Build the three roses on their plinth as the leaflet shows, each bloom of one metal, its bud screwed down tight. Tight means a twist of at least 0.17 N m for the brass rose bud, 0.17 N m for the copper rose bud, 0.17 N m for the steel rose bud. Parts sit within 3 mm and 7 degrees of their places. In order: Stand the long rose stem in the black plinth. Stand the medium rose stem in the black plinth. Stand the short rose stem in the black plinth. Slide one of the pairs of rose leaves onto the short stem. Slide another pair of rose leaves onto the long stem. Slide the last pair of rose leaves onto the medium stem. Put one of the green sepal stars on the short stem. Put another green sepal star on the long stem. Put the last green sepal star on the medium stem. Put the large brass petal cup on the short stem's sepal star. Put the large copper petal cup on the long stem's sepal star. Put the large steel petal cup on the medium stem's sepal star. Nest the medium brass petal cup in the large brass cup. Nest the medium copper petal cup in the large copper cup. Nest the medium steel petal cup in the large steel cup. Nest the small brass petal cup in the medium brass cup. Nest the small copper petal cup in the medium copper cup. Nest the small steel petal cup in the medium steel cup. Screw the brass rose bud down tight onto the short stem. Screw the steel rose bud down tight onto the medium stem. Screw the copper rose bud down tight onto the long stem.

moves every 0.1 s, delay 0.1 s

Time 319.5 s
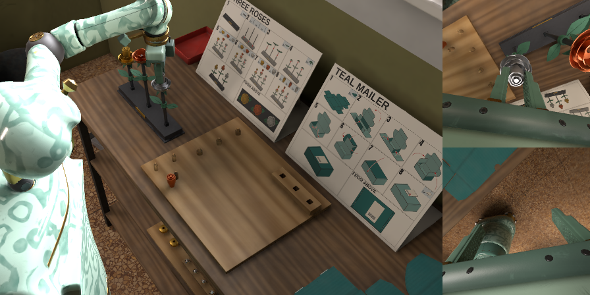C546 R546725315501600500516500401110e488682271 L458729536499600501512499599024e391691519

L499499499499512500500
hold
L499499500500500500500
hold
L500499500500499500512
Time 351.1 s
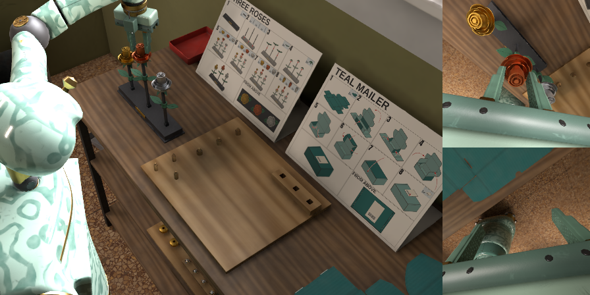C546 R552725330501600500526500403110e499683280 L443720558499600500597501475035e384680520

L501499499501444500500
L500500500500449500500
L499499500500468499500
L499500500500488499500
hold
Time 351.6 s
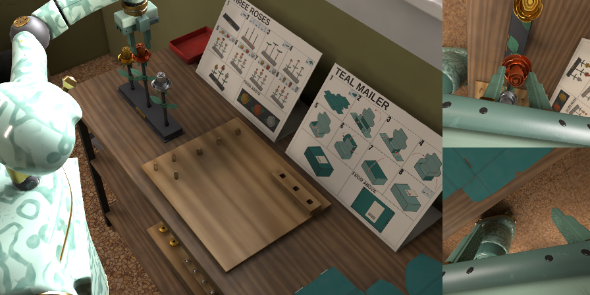C546 R552725330501600500526500403110e499683280 L443720558499600500580501561035e384680520

L500499500500500500500
hold
hold
L500500499500508500465
L500499499500518500500
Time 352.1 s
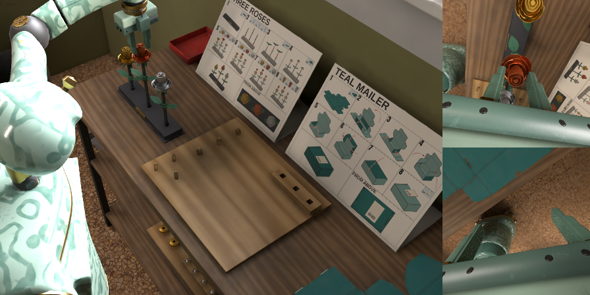C546 R552725330501600500526500403110e499683280 L443720558499600500578500562035e384680520

L500499499500534500500
L499499500500548500500
L499499500500555501500
L499499500500556501500
L500499499500556501500
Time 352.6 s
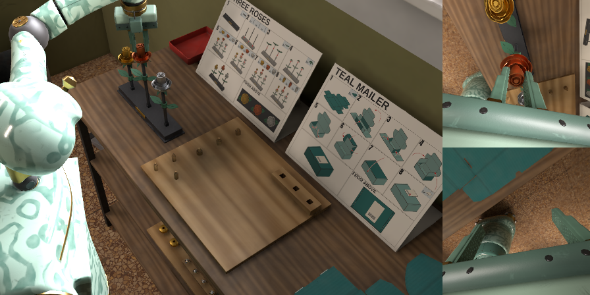C546 R552725330501600500526500403110e499683280 L443720558500600500600500499023e384680520

L499499499500555501500
L499499500500556501500
Re499500500 L499500500500556501500e502504501
L499500500500556501500
L500499500500556501500
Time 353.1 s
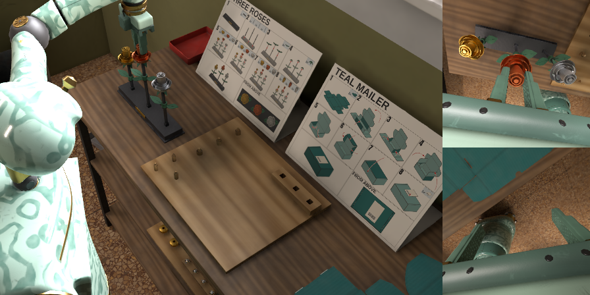C546 R552725330501600500526500403110e499683280 L443720558500600500549500413023e384681520

L499499500500556501500
L499500500501556500500
L499500500501556500500
L499499500500556501500
L500499500500556501500
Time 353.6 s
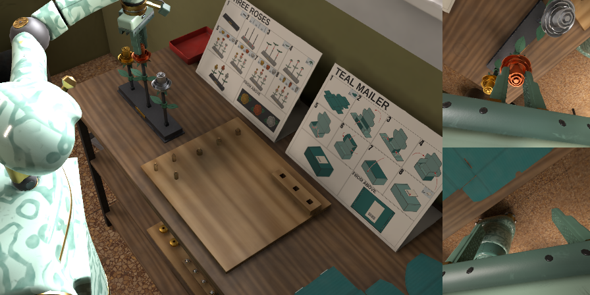C546 R552725330501600500526500403110e499683280 L443720558500600500449500414023e384681520

L500500500500555500500
L499500500500556500500
L499500500500556500500
L499500500500556500500
Re499500500 L500500500500556501500e501504500
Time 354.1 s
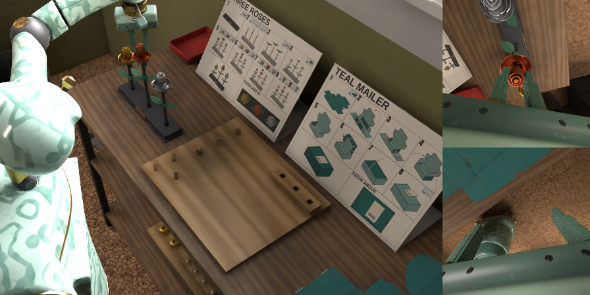C546 R552725330501600500526500403110e499683280 L443720558500600500400500501023e384681520

L500500500500556501500
L500499500500556500500
L499500500500556500500
L499500500501552500500
L499499500501533500500
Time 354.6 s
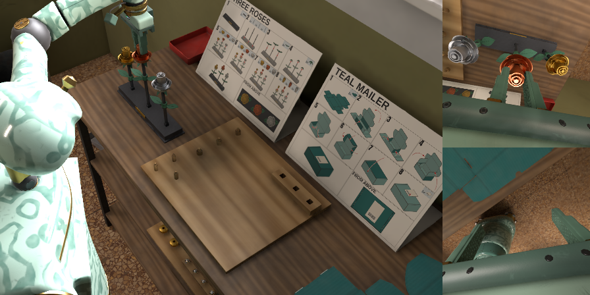C546 R552725330501600500526500403110e499683280 L443720558500600500450500587023e384682520

hold
hold
hold
L500499500501492501512
L500499500500482501500
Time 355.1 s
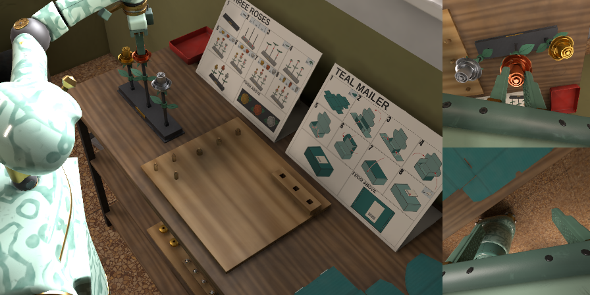C546 R552725330501600500526500403110e499683280 L443720558500600500477500597023e384682520

L500500500500466500500
L499500500501452499500
L499500499501446500500
L500499499500445500500
L500499500500444500500
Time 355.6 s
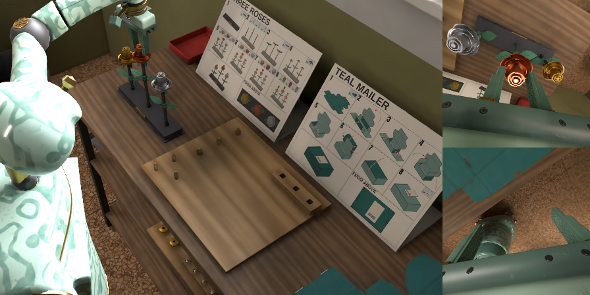C546 R552725330501600500526500403110e499683280 L443720558499600500421499561035e384681520

L499500500500444500500
Re499500500 L499500500501445499500e500503500
L500499500501444499500
L500499500500444500500
L499500499500444500500
